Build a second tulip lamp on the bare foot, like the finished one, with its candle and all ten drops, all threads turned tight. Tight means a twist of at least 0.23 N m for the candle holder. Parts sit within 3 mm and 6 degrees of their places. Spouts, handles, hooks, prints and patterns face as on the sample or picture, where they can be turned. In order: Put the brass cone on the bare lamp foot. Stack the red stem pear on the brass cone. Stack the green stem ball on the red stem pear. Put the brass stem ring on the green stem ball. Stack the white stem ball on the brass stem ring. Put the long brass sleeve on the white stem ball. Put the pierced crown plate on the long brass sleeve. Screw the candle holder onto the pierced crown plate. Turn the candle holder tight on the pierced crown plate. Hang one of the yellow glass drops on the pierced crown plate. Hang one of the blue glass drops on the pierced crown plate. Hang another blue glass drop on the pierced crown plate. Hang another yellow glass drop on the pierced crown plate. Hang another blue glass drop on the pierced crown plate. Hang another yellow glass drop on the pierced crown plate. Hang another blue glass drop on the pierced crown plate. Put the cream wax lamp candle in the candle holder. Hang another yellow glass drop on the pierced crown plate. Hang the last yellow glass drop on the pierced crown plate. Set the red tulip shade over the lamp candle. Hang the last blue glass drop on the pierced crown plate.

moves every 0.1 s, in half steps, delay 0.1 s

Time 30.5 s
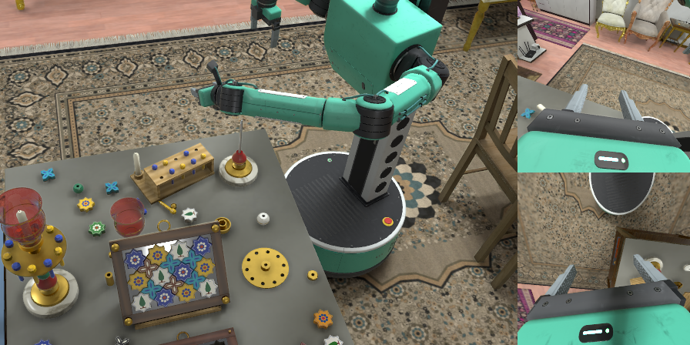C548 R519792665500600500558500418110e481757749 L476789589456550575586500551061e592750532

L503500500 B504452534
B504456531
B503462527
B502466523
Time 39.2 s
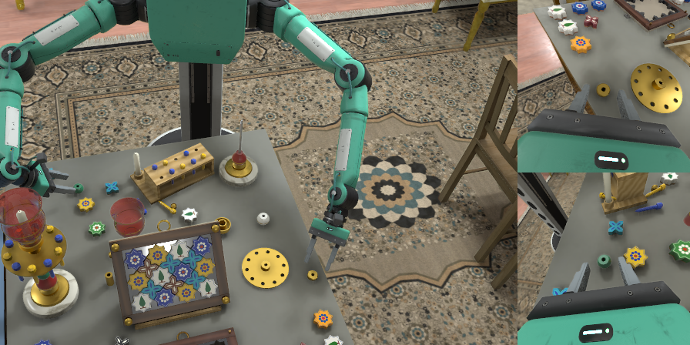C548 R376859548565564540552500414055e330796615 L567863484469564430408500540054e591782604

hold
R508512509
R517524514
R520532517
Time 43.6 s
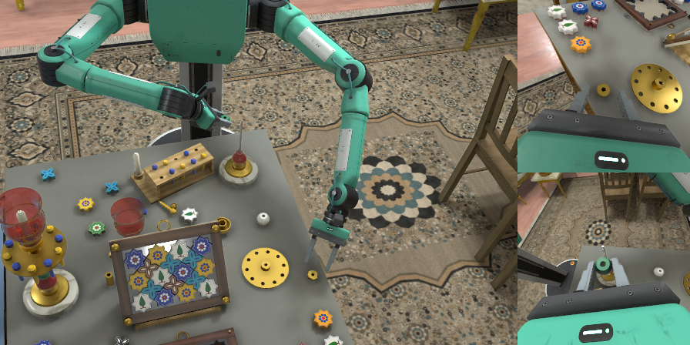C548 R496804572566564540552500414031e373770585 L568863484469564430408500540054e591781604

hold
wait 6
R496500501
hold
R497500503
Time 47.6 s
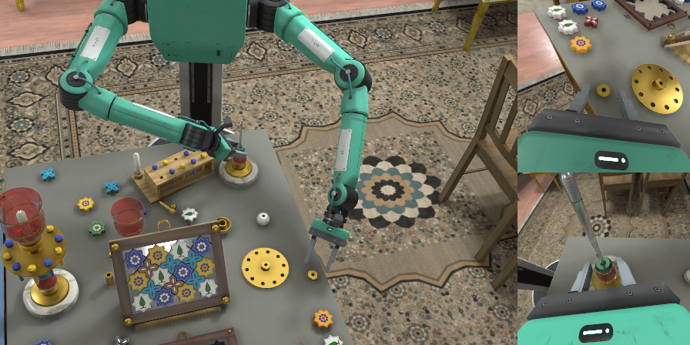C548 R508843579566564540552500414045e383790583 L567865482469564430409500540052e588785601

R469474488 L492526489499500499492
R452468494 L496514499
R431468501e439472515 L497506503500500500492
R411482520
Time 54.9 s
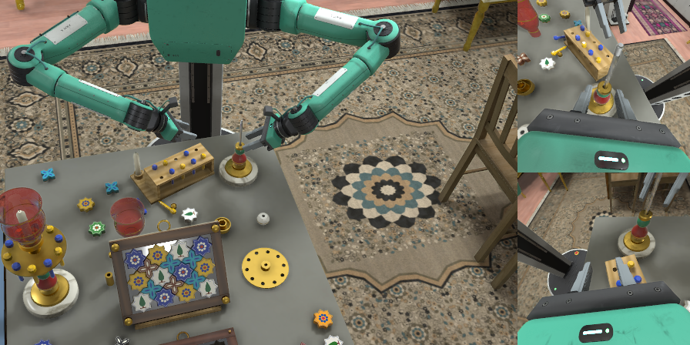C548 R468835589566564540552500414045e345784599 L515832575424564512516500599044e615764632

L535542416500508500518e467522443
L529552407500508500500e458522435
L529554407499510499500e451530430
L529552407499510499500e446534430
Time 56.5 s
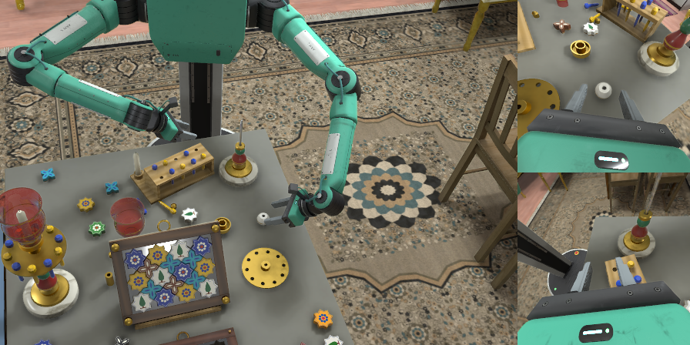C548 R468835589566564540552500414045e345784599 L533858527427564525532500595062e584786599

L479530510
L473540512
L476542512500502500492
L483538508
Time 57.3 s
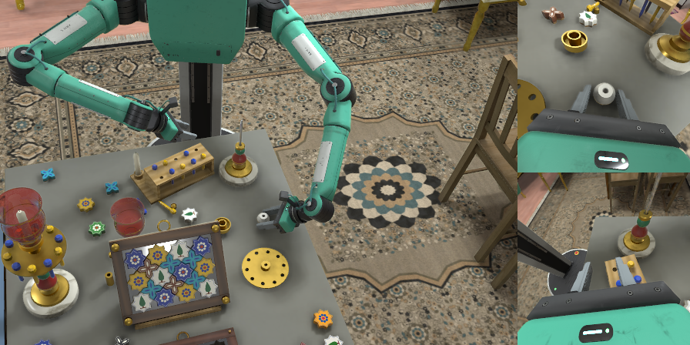C548 R468835589566564540552500414045e345784599 L527869529427564525533500595049e581791597

L497500503500500500492
hold
L500502503500500500492
hold
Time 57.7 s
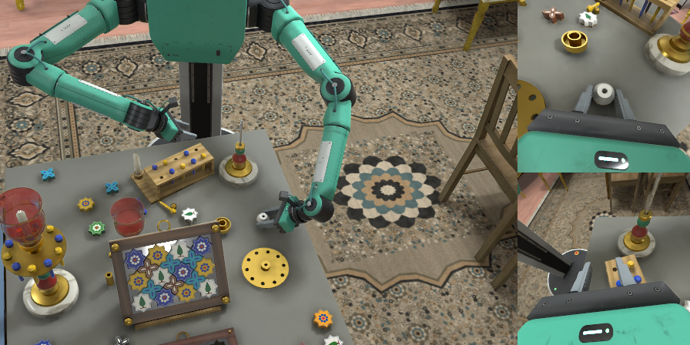C548 R468835589566564540552500414045e345784599 L527869529427564525533500594039e581791597

L499498501
L499490501
L497476503499500499492
L496456510499502499500
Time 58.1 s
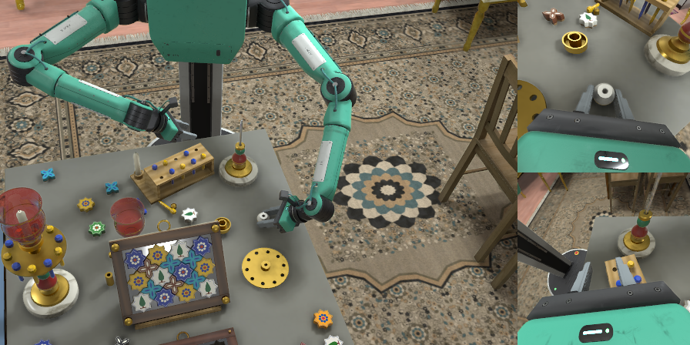C548 R468835589566564540552500414045e345784599 L527866529428564525533500595038e582790598

L494438520500506500500
L490420538500514500500
L484412558500520500500e531436517
L479408568500524500500e527434519
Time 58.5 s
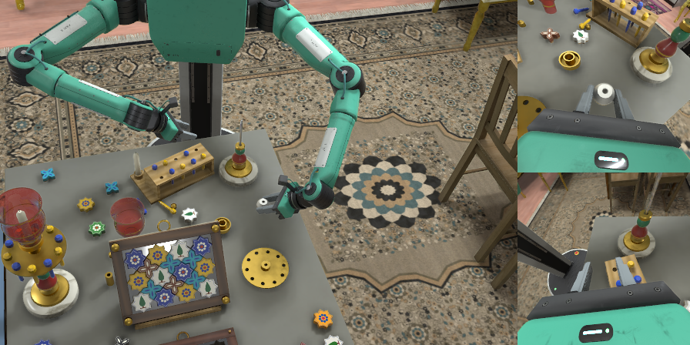C548 R468835589566564540552500414045e345784599 L525851536430565531541500591038e589779602

L479408568501526501500e520442517
L481410566501526501500e517448517
L481406566500526500500e515446519
L481406569501524499500e514448520
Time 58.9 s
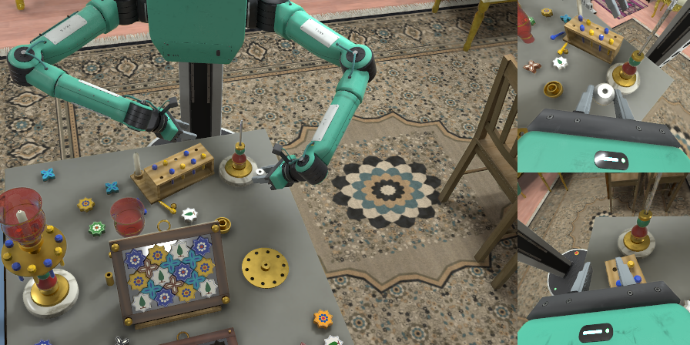C548 R468835589566564540552500414045e345784599 L521831550437565543557501582038e594766607

L479408568503524500500e510454518
L481408566501526501500e505452517
L481412563500524500500
L484426555500520500500
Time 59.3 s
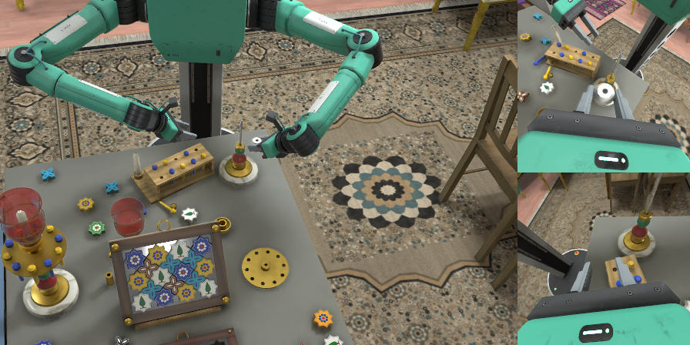C548 R468835589566564540552500414045e345784599 L517809565447565555572501569038e597756611

L488448539501514501500
L494470520503508500500
L497490508
hold
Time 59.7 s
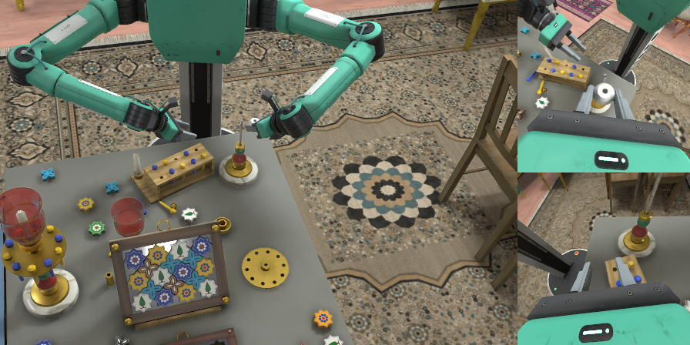C548 R468835589566564540552500414045e345784599 L516804569450564558575500566038e597754612

hold
hold
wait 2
L487500515
L476500529e501492504
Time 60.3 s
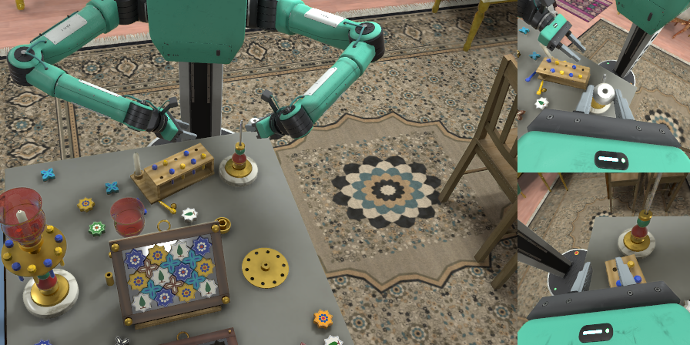C548 R468835589566564540552500414045e345784599 L515804570450564558575500566038e597754613

L468500539e500486506
L467500541
L467500538
L471502531
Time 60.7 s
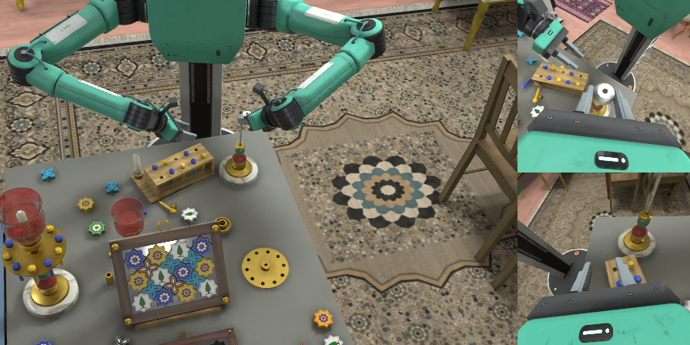C548 R468835589566564540552500414045e345784599 L509804578450564558575500566038e598752614

L483510520
L494516508
L499520501
L499524501
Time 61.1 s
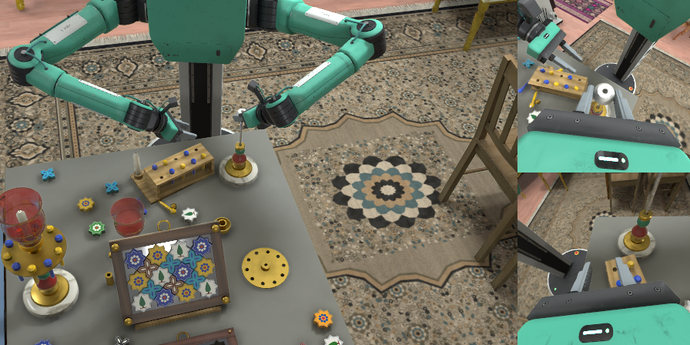C548 R468835589566564540552500414045e345784599 L507807580450564558575500566038e598753614

L499536501
L499550501e496514490
L499570501e492520486
L499584501e493530484
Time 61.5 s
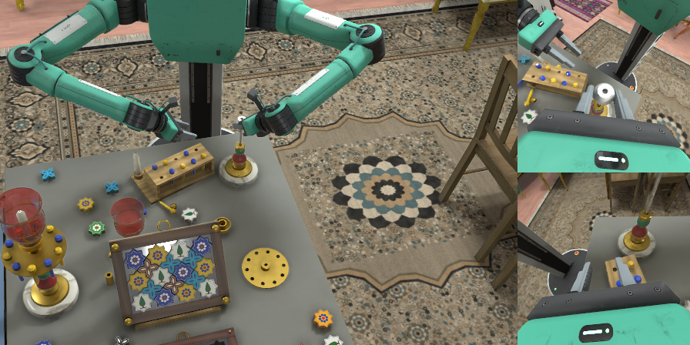C548 R468835589566564540552500414045e345784599 L507817580450564558575500566038e597757612

L499584501e492534483
L499572501
L499554501
L499534501497500500514
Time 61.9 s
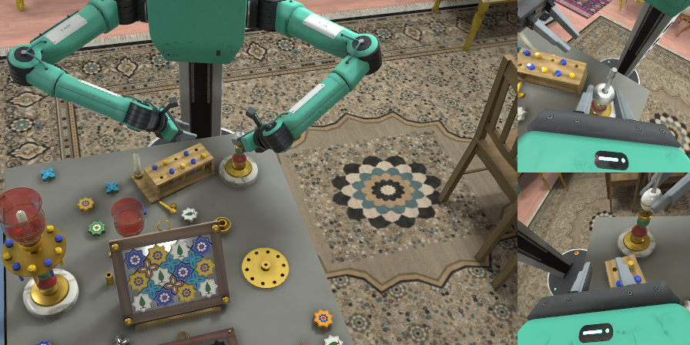C548 R468835589566564540552500414045e345784599 L507833580450564558575500566039e596764609

L499516501
L499504504500500500500
hold
L499500501
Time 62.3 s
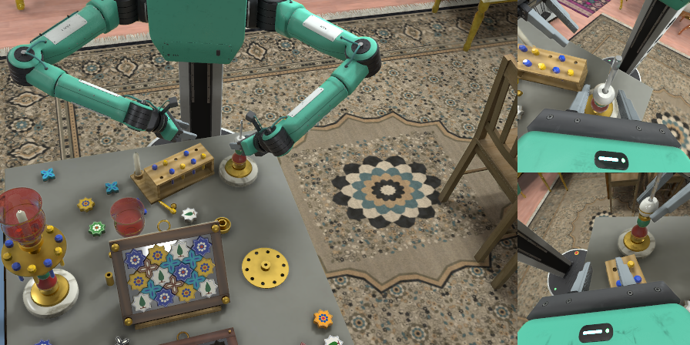C548 R468835589566564540552500414045e345784599 L507834580449564558575500566052e596765609

hold
hold
R489494477500508500497 L503494497
R478486452500516500500 L509488492
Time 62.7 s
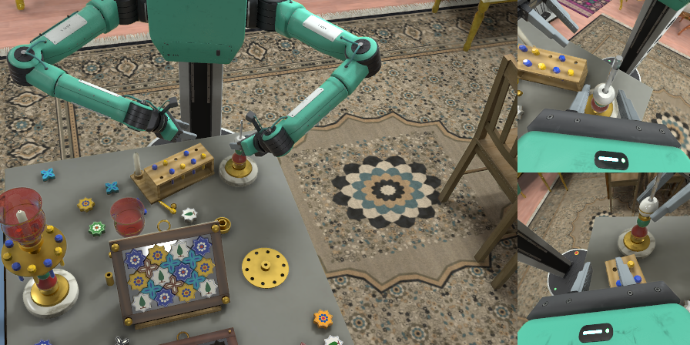C548 R467835587567564538550500413042e344784600 L507834580450564558575500566052e596765609

R464480426501526499500 L513480485
R456478412500532497500e471486522 L519474476500498500497
R446478402500536497500e467486527 L524474462500494500500
R442480403500536497500e471488525 L527482448500486500500e499490501
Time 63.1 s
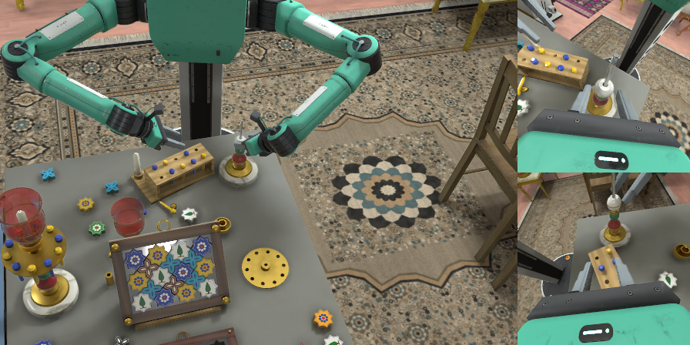C548 R458830569574563523529500404042e338782605 L511829574448564557574500567049e597764610

R437486405500538497500e473490524 L522502439500474500500e500498500
R432490405500538497500e476494524 L516520434500466500500
R426494407500538497500e474496525 L513530431500462500500
R423498413499538496500e479494521 L512530432499462499500
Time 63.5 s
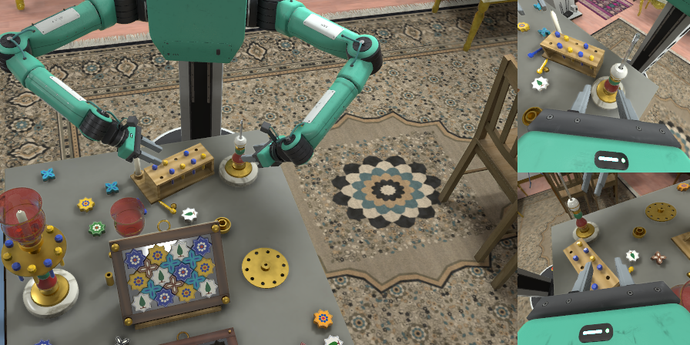C548 R444827548579561502502500400042e332780610 L515831560437564544557500582049e597765610

R419500414499540496500e479498524 L513530431499462499500
R417500419500538497500 L513526431499462501500
R413506423500538497500 L513530434499462501500
R410512423497538497500 L515530432500462500500
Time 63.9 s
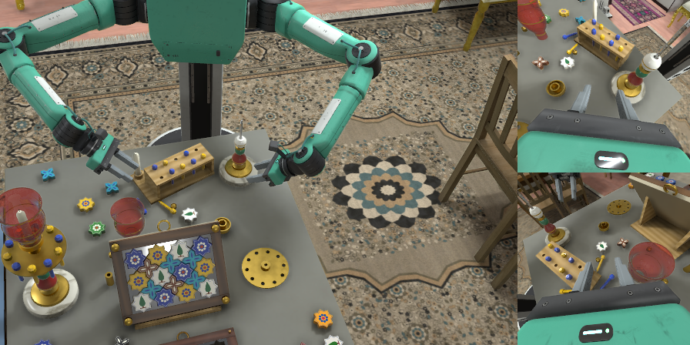C548 R426828530578559479474501404042e327781616 L519838545427564525532500595049e597770609

R410512423497538497500 L515528429500462500500e492512491
R415514421499538499500 L515528432499462499500e492508491
R422520414499538499500 L516530431499462499500e490514490
R434526407497536497500 L516530431499462501500e487516487
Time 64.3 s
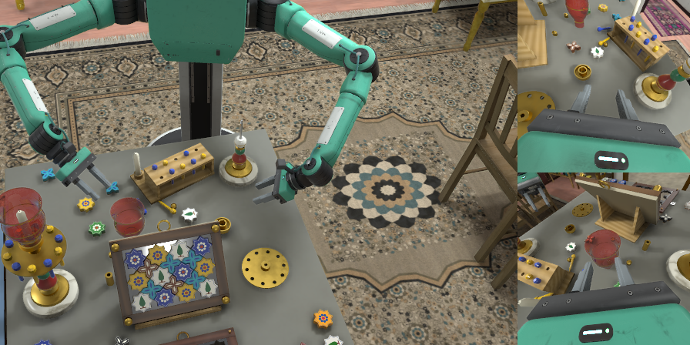C548 R407831512570558457448500415042e326781617 L522844529423564503504500600049e596773608

R454538402497532497500 L518530429499462501500e486518486
R478546401499528499500 L518528429499462499500
R507552404499522499500 L519528431499462499500
R531558408499516499500 L519528431500460500500
